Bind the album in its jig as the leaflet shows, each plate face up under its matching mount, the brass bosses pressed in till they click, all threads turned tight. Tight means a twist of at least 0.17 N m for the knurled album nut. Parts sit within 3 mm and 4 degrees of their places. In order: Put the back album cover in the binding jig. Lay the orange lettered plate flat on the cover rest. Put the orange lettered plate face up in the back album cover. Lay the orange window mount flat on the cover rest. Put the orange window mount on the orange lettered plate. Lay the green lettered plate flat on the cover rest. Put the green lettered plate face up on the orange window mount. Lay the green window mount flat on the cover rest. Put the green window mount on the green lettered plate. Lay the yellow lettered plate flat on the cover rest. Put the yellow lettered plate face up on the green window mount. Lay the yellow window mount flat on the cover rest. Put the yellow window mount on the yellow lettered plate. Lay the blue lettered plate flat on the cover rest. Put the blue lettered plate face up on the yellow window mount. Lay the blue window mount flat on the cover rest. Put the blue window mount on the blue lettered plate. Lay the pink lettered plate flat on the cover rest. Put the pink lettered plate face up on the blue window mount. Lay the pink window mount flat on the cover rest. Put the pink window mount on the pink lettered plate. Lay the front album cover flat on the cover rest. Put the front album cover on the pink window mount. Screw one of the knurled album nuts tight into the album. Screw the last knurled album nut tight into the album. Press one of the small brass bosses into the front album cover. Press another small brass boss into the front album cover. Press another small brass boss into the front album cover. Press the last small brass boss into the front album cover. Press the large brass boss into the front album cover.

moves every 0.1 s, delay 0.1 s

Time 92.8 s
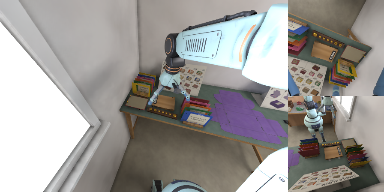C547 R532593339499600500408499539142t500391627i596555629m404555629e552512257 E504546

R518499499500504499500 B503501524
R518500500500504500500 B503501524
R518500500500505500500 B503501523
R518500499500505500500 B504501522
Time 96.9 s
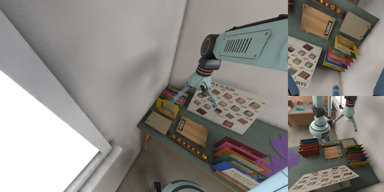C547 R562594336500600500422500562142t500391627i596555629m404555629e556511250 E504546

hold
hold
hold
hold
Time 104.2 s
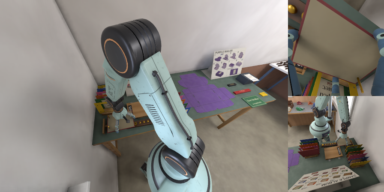C550 R467663330499600500403499475142t500414643i576542644m424543644e498524305 E457550

R554498511
R553501516
R550505522
R547508527
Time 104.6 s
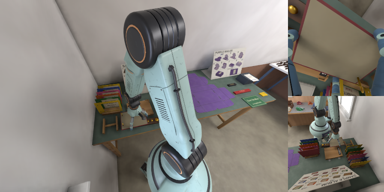C550 R491664337499600500403499475142t500414643i576542644m424543644e509521309 E457550

R544511529
R540513528i484495505
R528514522
R515514513
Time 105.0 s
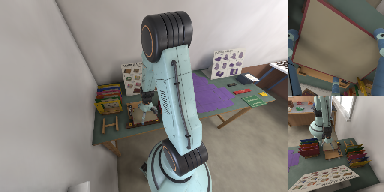C550 R506668348500600500403499475142t500414643i576542644m424543644e514524318 E457550

R507509506
hold
hold
hold
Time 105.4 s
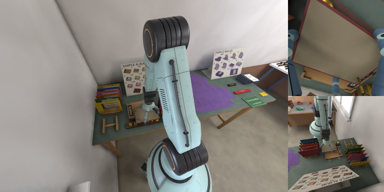C550 R509671350500600500403500475142t500415644i575543644m424543644e515527323 E457550

R493500507500499500500
R486500515
R482500518i483495506
R482500519
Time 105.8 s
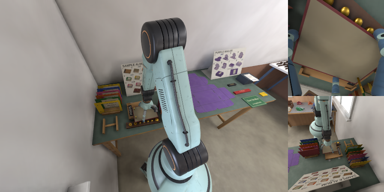C550 R505671354500600500403500474142t500415644i575543644m424543644e514528323 E457550

R482500519
R482500519m516495506
R485503516501500501500
R489505512
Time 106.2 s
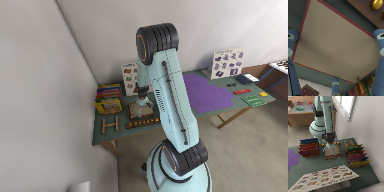C550 R497672362500600500403500474142t500415644i575543644m424543644e510531326 E457550

R494504506m517495506
hold
hold
hold
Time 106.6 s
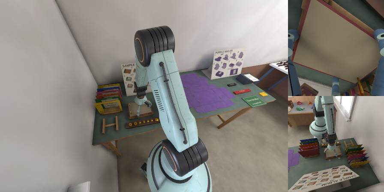C550 R494673365500600501403500474142t500415644i575543644m424543644e509533328 E457550

hold
R500502500499500500500
R501504500m517496505
R501505500
R500506500
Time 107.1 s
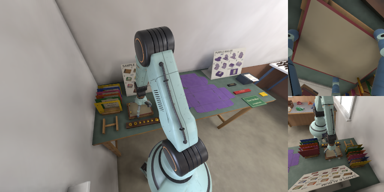C550 R495674365500600500403500474142t500415644i575543644m424543643e508535329 E457550

R500505500i482495506
R500499500i483495506m516496506
hold
Ri482495506m517495506
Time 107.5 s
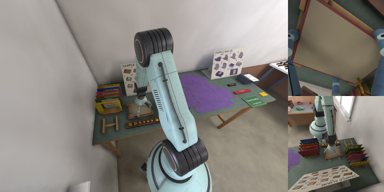C550 R495675365500600500403500474142t500415644i575543644m424544643e508535329 E457550

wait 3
Rt500504501i485495505m515495505
Rt500502501i494498503m506498503
Rt500499500i501500500m499500500
Rt500497498i502502498m498502498
Rt500495497i504502497m496502497
Rt500488492i509505493m491506492
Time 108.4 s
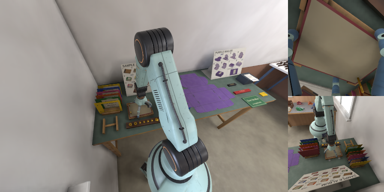C550 R495675365500600500403500474142t500413643i577545643m422545642e508535329 E457550

Rm493504494
Rm495503496
hold
Rt500499500
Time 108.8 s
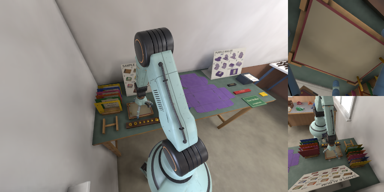C550 R495675365500600500403500474142t500402635i585549636m415549636e508535329 E457550

hold
R500494500
R500486500
R501479499
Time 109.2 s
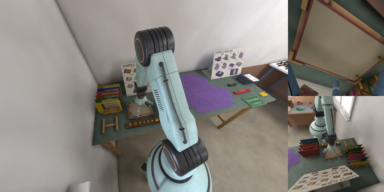C550 R495673365500600500403500474142t500401636i586549636m414549636e509534328 E457550

R501474499
R500476500
R499482501
R499490501
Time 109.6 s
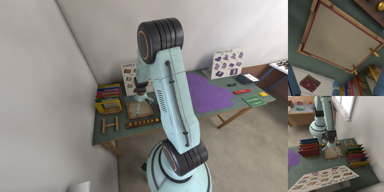C550 R495663365500600500403500474142t500401636i586549636m414549636e511528322 E457550

hold
hold
R505495506500502500500t500504503i496498504m504498504
R510488514500505500500t500512509i488493509m511493509
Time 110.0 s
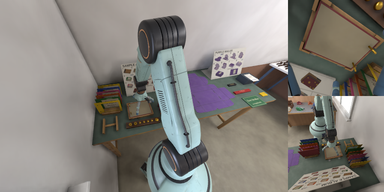C550 R495660366500600500403500475142t500402636i585549637m415549636e513526320 E457550

R516481523499507499500t500512508i488493509m512493509
R520476529499509499500t500512507i487492507m513492507
R522473532500510499500t500510504i488493504m512493504
R523472534500510499500i490494502m510494502
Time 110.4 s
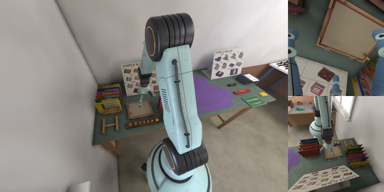C550 R503650378500600499401500488142t500417646i570540646m430540646e518525321 E457550

R523473533500510499500t500505501i488494501m512493501
R525473532500512498500t500505500i490494500m511494500
R529473526499516498500t500506500i490495500m510494500
R534473518499521498500t500510500i491495500m510494500
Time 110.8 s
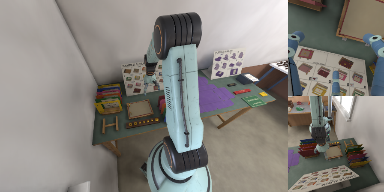C550 R515638391502600498400502508121t500425647i557533647m443532647e524525323 E457550

R539478504500527497500t500510500i490494500m511494500
R541483489500531496500t500510500i490494500m510494500
R539490475500532495500t500509500i490494500m510494500
R535495468500531495500t500509500i490494500m510494500
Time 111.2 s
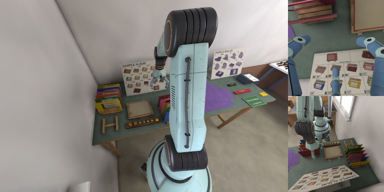C550 R532630388505600496414507551095t500438647i545526647m455525647e530521318 E457550

R533498465501530495500t500509500i490494500m511494500
R533499463501530495500t500510500i490494500m511494500
R533499463501530496500t500510500i489494500m511494500
R532500464501529496500t500509500i489494500m511494500
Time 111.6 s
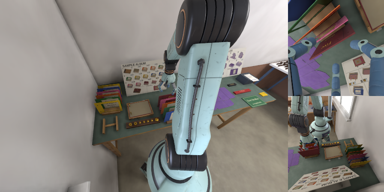C550 R547630372509599495446509584068t500450647i533519647m468518647e534515307 E457550

R528506467501526495500t500511500i489494500m511494500
R522512474500521496500t500512500i489494500m510494500
R514516485500512498500t500513500i495497500m505497500
R506517494500504499500t500513500i496497500m504498500
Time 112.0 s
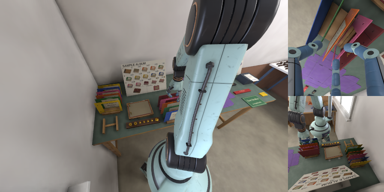C550 R557634361512599493475510596041t500464647i521513647m479512647e536514304 E457550

R501511498t500513500
Rt500504499i493496498m506496498
Rt500513494i481489490m518489490
Rt500504500i500501500m499500500
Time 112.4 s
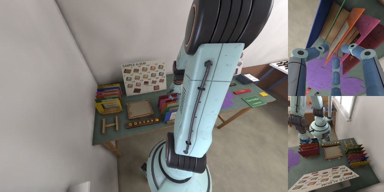C550 R558637360512599493476510596021t500476645i514508645m486508644e536514305 E457550

R500501501t500502501i505503502
R500506502501500500500
R499512503503499500500
R499515502503498500500
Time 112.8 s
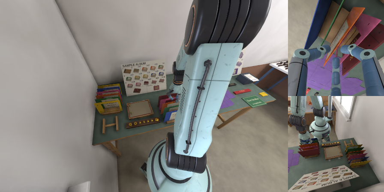C550 R557640361512599495475508597027t500478646i518511646m481510646e536515307 E457550

R499516502
R500515501
R500513500
hold
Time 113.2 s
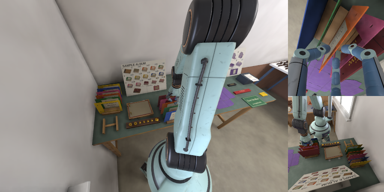C550 R557646362512599496474507596027t500478646i518511646m481511646e537516310 E457550

hold
R500500500
hold
Rt500505500i496498500m504498500
hold
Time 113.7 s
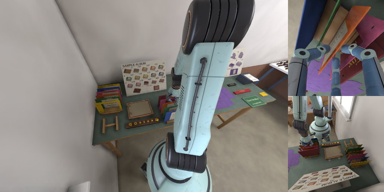C550 R557647362512599496474507596027t500478646i518511646m481511646e537517312 E457550

Rt500505500i496497500m504498500
Rt500505500i496497500m504498500
Rt500505500i496497500m504498500
Rt500505500i496498500m504498500
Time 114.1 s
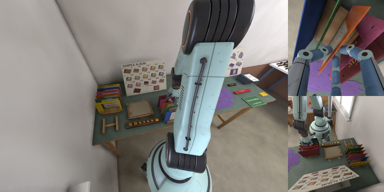C550 R557647362512599496474507596015t500485647i514508647m486508647e537517312 E457550

Rt500505500i495498500m505498500
Rt500505500i495498500m505498500
Rt500500499i495497500m505497500
Rt500499500i495497500m505497500
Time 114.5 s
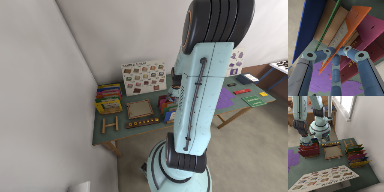C550 R557647362512599496474507596006t500489647i509506647m490506647e537517312 E457550

Rm505497500
Rt500504498i496497497m504497497
Rt500510496i490494493m509494493
Rt500514493i484491488m515492488
R500498500t500514493m515491489
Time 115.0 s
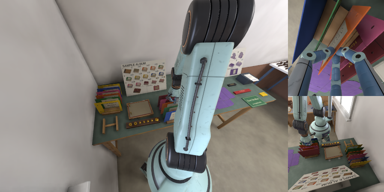C550 R557647362512599496474507596000t500490646i506503647m494503646e537517312 E457550

R500489500i484491489
R500477500
R500464500
R500454500
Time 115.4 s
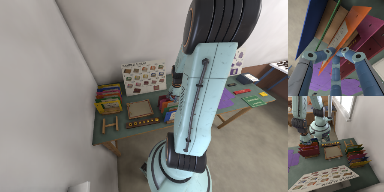C550 R557640362512599496474507596000t500490646i505503646m494503646e536514304 E457550

R500448500500500500500
R500445501
R498442501
R494443502500499500500
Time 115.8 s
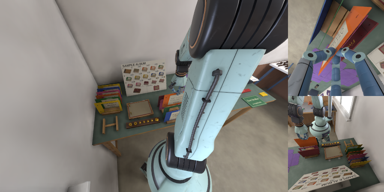C550 R557619362512599497474506596000t500490646i505503646m494503646e534510293 E457550

R483447505500497501500
R472453508500495501500
R465455510500493501500
R462457509501492501500
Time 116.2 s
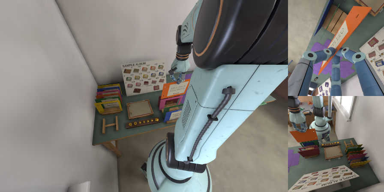C550 R550596364512599499470505595000t500490646i505503646m494503646e532508283 E457550

R458460506502489502500
R455467501502486502500
R450473496503482502500
R446479491505479503500
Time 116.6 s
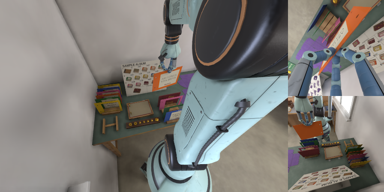C550 R529577365510599504451501587000t500490646i505503646m494503646e531508276 E457550

R444485486506476503500
R445492483506474502500
R445496482506473501500
R444496482507472500500
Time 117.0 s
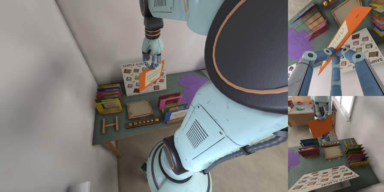C550 R508571360505599514426494568000t500490646i505503646m494503646e533507270 E457550

R444497481508472499500
R443497480508472498500
R445497481508473498500
R444498481508473497500
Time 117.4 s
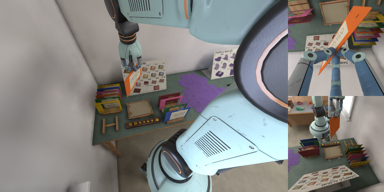C550 R484569352500596526405491531000t500490646i505503646m494503646e538507268 E457550

R444500480509472496500
R445505479511471495500
R450517478513468492500
R455529478514465490500
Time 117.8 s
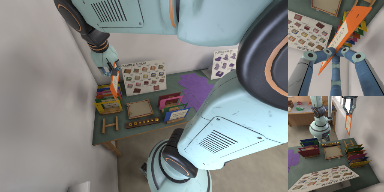C550 R460569343493592539401497489000t500490646i505503646m494503646e538507272 E457550

R466541480515465488500
R477550482516467487500
R485557482516469487500
R490557484515471486500
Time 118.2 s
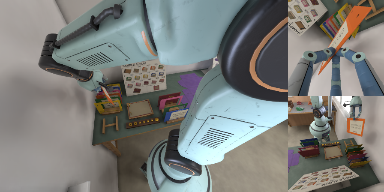C550 R445585334485583554420523444000t500490646i505503646m494503646e533507276 E457550

R492559485515472485500
R493560485516474484500
R493559484516475483500
R493558484517476482500
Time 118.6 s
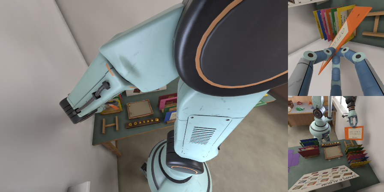C550 R441610328478572566456553427000t500490646i505503646m494503646e520509278 E457550

R493558485517477481500
R493558486517478481500
R494553488515483484500
R496551489513486487500
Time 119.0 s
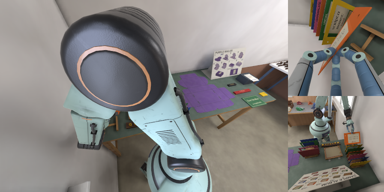C550 R437638321472559576504580440000t500490646i505503646m494503646e485524277 E457550

R498540494508492492500
R500529498503496496500
R501514499
hold
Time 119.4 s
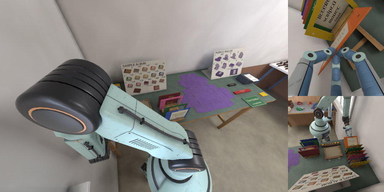C550 R436653319470554578519584449000t500490646i505504646m494503646e471535276 E457550

R500500500
hold
hold
hold
R501505494t500511495i487492491m512493492
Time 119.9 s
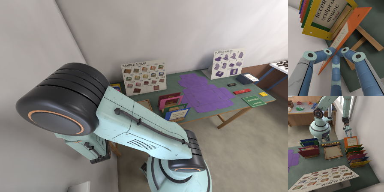C550 R436654319470554578519584449000t500490646i505504646m494503646e471535276 E457550

R501511489500501500500t500509496i489493493m511494494
R501514488t500508496i490494494m509495494
R502515489t500507496i491494494m508495495
R503516490
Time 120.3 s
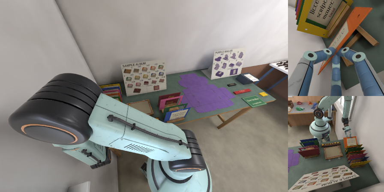C550 R437659315470554579518584449000t500490647i505504646m494504646e468538273 E457550

R503517492t500506497i492495495m508496496
R503518493500500499500i493495495m507496496
R503519494
R502519495
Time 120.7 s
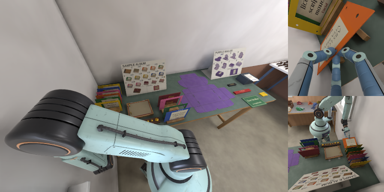C550 R438666311471554579519584449000t500490646i506504647m494504646e462545270 E457550

R501519496i493495496
R501518497
R501515498m506495496
R500509499t500505498
